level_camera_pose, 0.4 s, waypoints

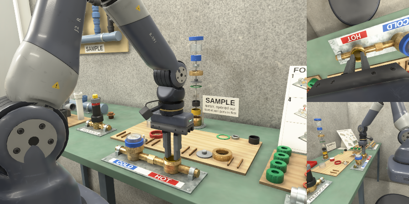R 41 284 566, 0 100 -1, -81 0 58, 19. Base. Camera 340, -1 23 97, 100 4 0
R510571392500600499419500558019 B500500500

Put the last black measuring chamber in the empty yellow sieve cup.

R541569407500600499419500558049
